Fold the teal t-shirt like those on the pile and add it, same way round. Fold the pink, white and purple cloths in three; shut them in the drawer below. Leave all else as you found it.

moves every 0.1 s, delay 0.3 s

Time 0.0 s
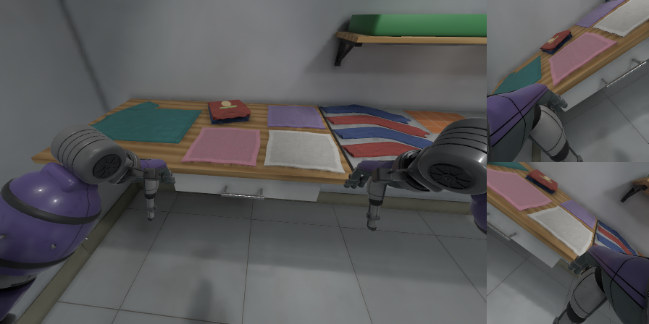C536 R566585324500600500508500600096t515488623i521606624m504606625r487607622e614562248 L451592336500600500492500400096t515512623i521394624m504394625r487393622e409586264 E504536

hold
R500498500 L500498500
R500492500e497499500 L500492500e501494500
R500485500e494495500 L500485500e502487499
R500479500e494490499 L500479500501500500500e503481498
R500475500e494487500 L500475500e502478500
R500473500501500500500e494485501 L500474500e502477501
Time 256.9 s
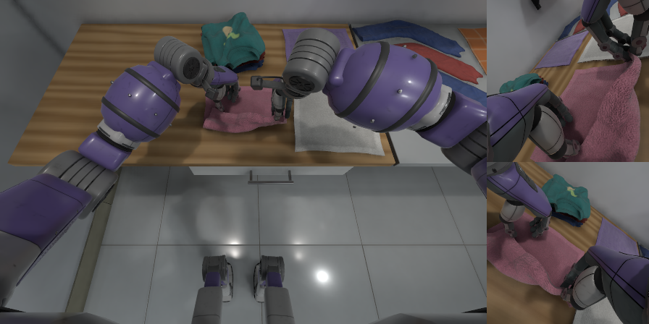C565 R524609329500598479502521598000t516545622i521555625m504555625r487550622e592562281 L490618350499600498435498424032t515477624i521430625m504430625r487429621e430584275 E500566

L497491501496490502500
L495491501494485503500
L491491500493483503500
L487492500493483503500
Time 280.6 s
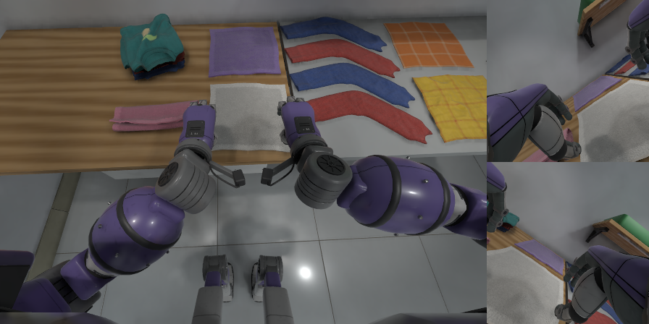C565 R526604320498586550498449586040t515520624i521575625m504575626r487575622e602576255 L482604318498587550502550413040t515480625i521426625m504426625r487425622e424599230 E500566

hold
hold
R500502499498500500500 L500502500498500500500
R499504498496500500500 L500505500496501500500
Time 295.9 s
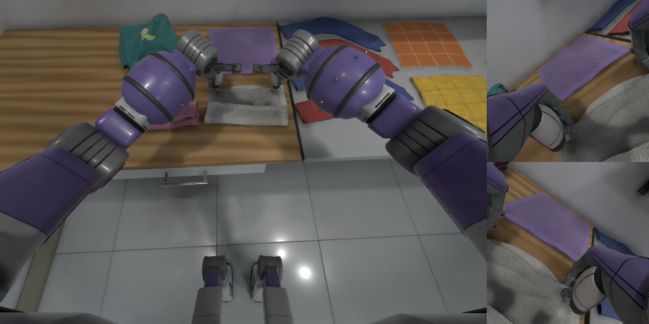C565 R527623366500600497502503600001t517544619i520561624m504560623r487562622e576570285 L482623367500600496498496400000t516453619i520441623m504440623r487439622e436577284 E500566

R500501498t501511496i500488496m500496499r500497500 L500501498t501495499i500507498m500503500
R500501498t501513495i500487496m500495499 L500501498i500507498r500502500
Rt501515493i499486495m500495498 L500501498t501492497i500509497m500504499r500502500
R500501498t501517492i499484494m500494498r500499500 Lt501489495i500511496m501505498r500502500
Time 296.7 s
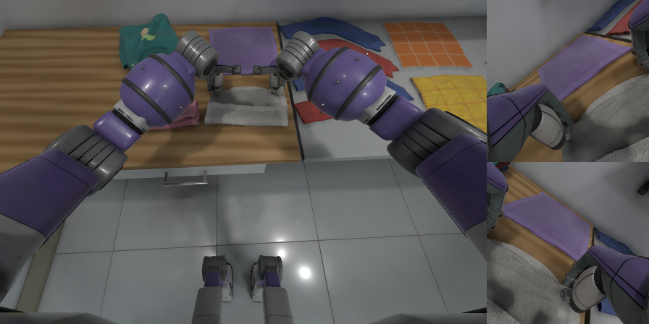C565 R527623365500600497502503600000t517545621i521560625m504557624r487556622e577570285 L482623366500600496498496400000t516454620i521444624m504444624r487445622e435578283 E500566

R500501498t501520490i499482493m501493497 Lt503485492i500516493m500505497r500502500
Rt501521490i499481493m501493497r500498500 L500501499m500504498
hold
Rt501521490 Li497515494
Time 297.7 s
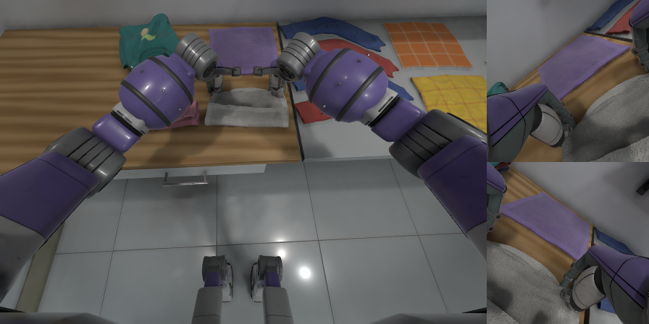C565 R527623364500600497502503600000t517544622i523558626m504556624r487552622e577571284 L482623365500600496498496400000t515449619i522445625m504448623r487448622e435578283 E500566

Rt502523489 L500498500
L500495500
Rm500492496 L500492501
Rr500499500 L500490501
L500491501m501504498
Rm501491496 L500492500t500511506i500501501m500498503r500503500
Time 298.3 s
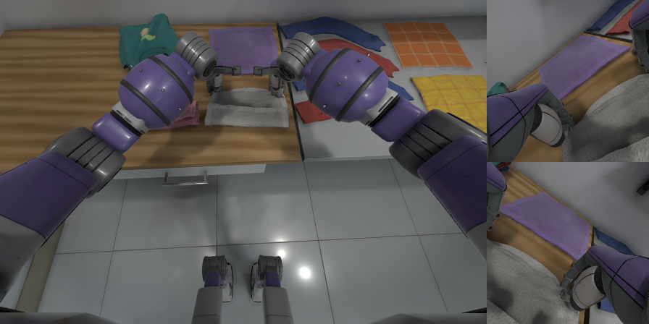C565 R527623364500600497502503600000t517545622i523558626m504556625r487552622e577571284 L482623364500600496499496400000t515449619i521445625m504448623r487449622e434578283 E500566

R500502500 Lt500508506i500503501m500501503r500504500
Li500506500m500502502
Lt500499501i500508498m500505500
Lt501495499i499506498m500502499
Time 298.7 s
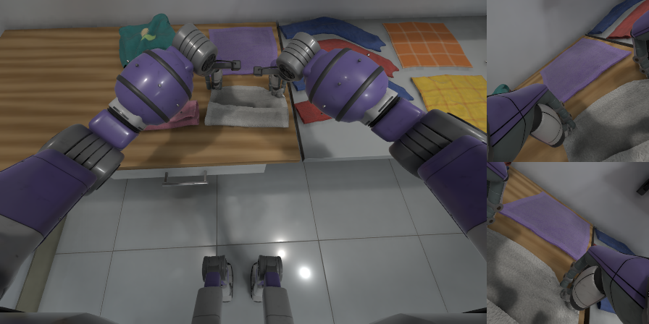C565 R527623364500600497502503600000t516545622i523558626m504556625r487551622e577571284 L482619365500600496498496400000t515450620i521444626m504448624r487450622e434577283 E500566

Lt502484494i498512496m501505497
Lt501497499i499504499m501501499r500496500
R500500500 Lt501500500i500503499
Lt501501500m500500499
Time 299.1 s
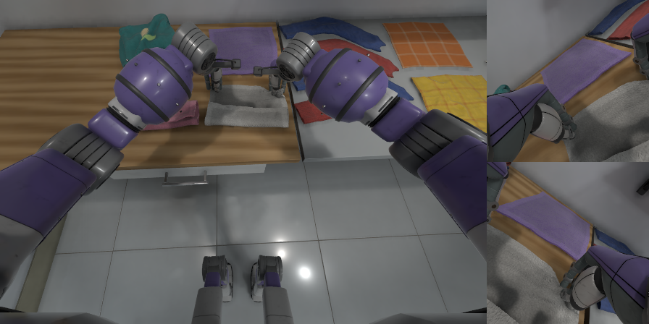C565 R527623364500600497502503600000t517545622i523558626m504555625r487551622e577571284 L482619365500600496499496400000t514456625i522448626m504450626r487453622e434577283 E500566

Li500502499
Rt502523488i496481492 Lt501499499
Lt501497498m500501500
Lt501496498
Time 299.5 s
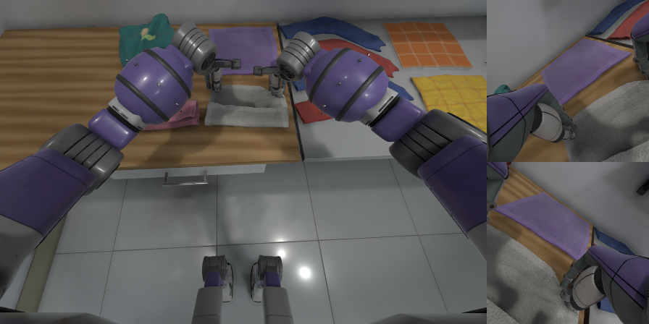C565 R527623364500600497502503600000t517545622i523558626m504555625r487551622e577570284 L482619365500600496498496400000t514458625i521449626m504450625r487449622e434577283 E500566

Ri501480492 Lt501495498
hold
hold
hold
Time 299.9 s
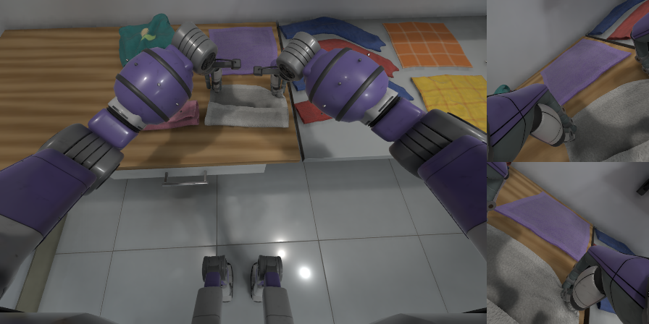C565 R527623364500600497502503600000t515545622i518559626m504555625r487551622e577570284 L482619365500600496498496400000t514459624i521450625m504450625r487449622e434577283 E500566

hold
hold
Li501500500
hold
Lt501496499i500499500
Lt501497499i500499500
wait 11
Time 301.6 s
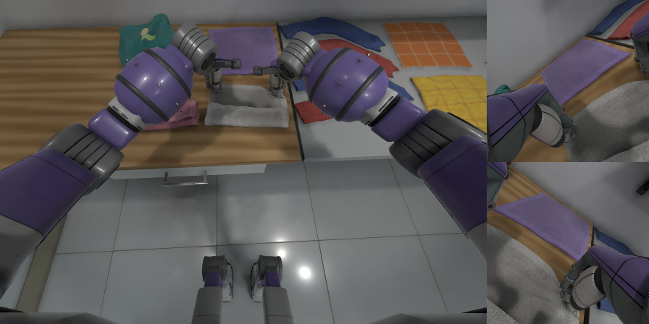C565 R527623364500600497502503600000t516545622i521557626m504555625r487551622e577570284 L482619365500600496498496400000t513459624i522451625m504450625r487449622e434577283 E500566

Li500498500
Lt500496499
hold
Li501498500
Lt501497499
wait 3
Li500498500
Lt500496498
hold
hold
L500500502i501496501
L500500503t501498499i501497500m500499500r500499500
L500500504t500506500i501490501m500493500r500493500
L500501504t500504500i501491501m500496500r500496500
L501501505t500508500i500492499m500492500r500492500
L501501505t501504500m500496500r500497500
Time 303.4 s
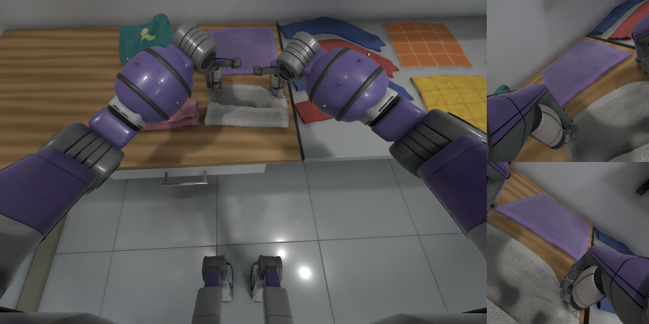C565 R527623364500600497502503600000t516545622i521557626m504555625r487551622e577570284 L482619365500600496498496400000t514460623i522450626m504449625r487448622e434577284 E500566

L500501505501500500500t501508501i499492500m500492501r500492500
L500501504t501504501i499495501m500496501r500496500
L500501504t500507500i499492500m500492500r500492500
L500502503t500502500i499498500m500497500r500497500
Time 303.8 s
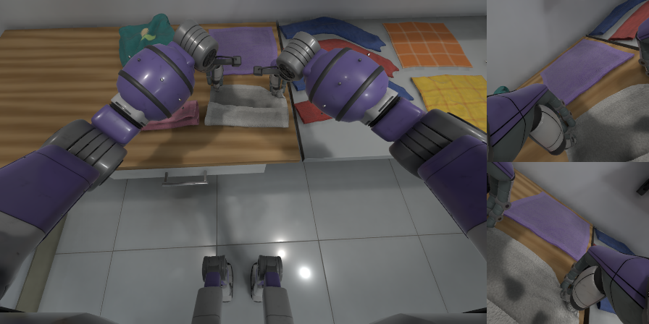C565 R527623364500600497502503600000t516545622i521557626m504555625r487551622e577570284 L482619367500600496498496400011t514467623i522441625m504441625r487441622e436576285 E500566

L500502502t500506500i500494500m500493500r500493500
L500503501t501510501i500491500m500490500r500490500
L500504501i500491500m500490500r500490500
L500505501
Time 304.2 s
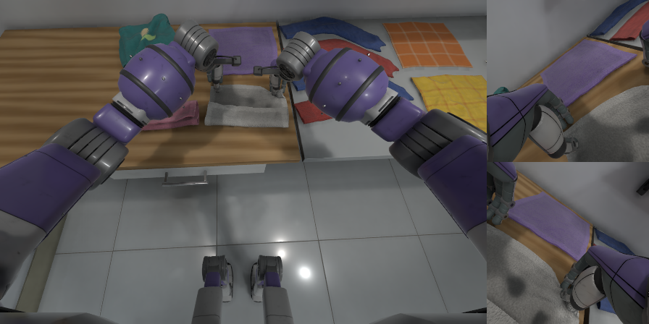C565 R527623364500600497502503600000t516545622i521557626m504555625r487551622e577570284 L482619369500600497498497400024t514473624i521433626m504434626r487433622e436576285 E500566

L500506501
L500507500
L500507500
L500505500
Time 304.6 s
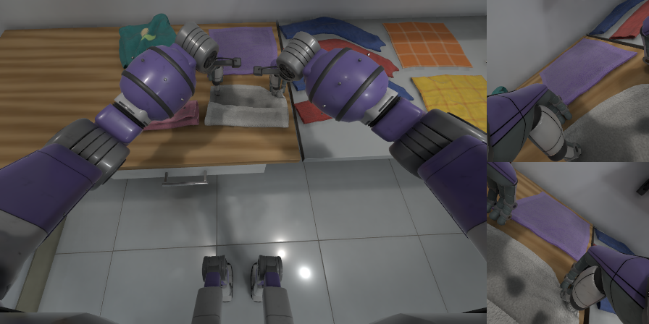C565 R527623364500600497502503600000t516545622i521557626m504555625r487551622e577570284 L482621369500600497498497400043t515482625i521424626m504424626r487423622e437576285 E500566

L500503500
L500502500
Lt500501499
hold
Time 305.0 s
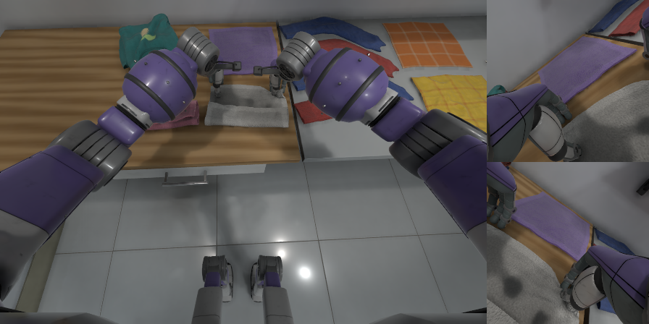C565 R527623364500600497502503600000t516545622i521557626m504555625r487551622e577570284 L482623369500600497498497400044t515483625i521424626m504423626r487423622e437577285 E500566

Lt500499500i500501500m500502500r500502500
Lt500498500
L500501499t500497500i500503500m500503500r500503500
L500501498t500496499i500504499r500506500
L499502498t501489499i500507499m500503499r500507500
L499501498t502480496i499511498m500506498
L500501498t503471492i499516496m500509497r500503500
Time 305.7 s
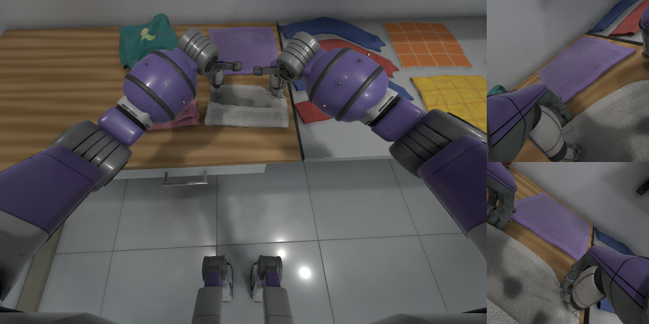C565 R527623364500600497502503600000t516545622i521557626m504555625r487551622e577570284 L482623369500600497498497400041t515482624i521426626m504426626r487425622e437577285 E500566

Lt502475492i499515496m500509498r500504500
L500500499t501486495m500508499r500505500
L500500498t500495499i500507499r500506500
L500501498t500498500i500506499m500503500r500505500
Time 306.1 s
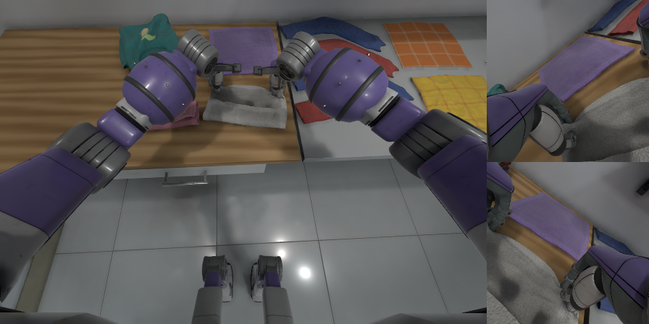C565 R527623364500600497502503600000t516545622i521557626m504555625r487551622e577570284 L482624368500600497498497400007t517458619i520439623m504434623r487432622e437577284 E500566

L500501498t499501501i501505500m500501501r500505500
Lt499502501i500504500
L500501498t499503502i500503500r500503500
L500501498t499500501i500503499m500502500r500502500
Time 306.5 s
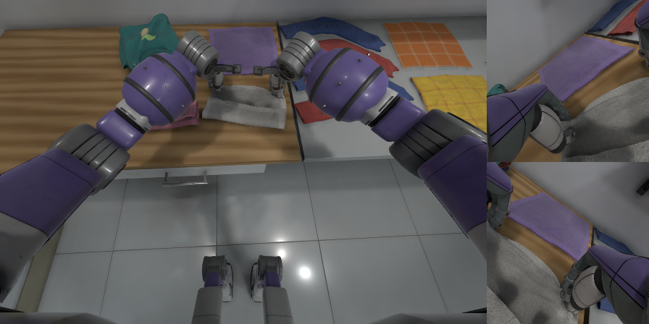C565 R527623364500600497502503600000t516545622i521557626m504555625r487551622e577570284 L482624367500600497498497400004t517458620i520440624m504439623r487439622e437578284 E500566

L500501498t499498500i500504499r500502500
L500501498t500495499i500505499m500503500
L500501498t501488495i500509497m500505498r500502500
L500501498t501485494i500511496m500507498
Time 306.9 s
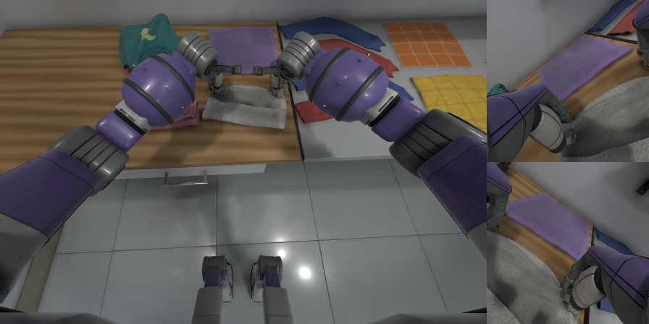C565 R527623364500600497502503600000t516545622i521557626m504555625r487551622e577570284 L482624367500600497498497400005t516461622i521442624m504439624r487443622e436578283 E500566

Lt501481492i499514495m501508498r500502500
L499501498t501480491m501507498
Lt501478490i499516494m500506498r500502500
L500501498t502477489i499517493m500506497r500502500
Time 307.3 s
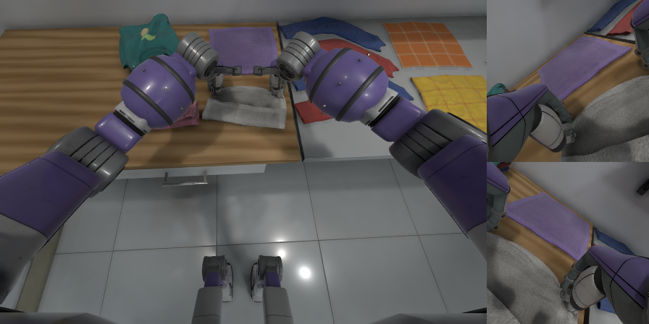C565 R527623364500600497502503600000t516545622i521557626m504555625r487551622e577570284 L482623366500600497498497400001t517459622i521443624m504443624r487445622e436578283 E500566

L500502498
Lt502477489i499518493m501507497r500502500
L499501499
hold
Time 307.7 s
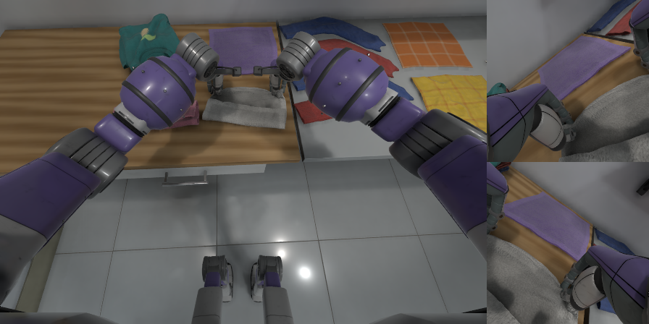C565 R527623364500600497502503600000t516545622i521557626m504555625r487551622e577570284 L482623365500600497498497400000t516458622i520442625m504445624r487447622e435579282 E500566

Lt503476488i501519492m500507497
Lr500501500
hold
Li497518493
hold
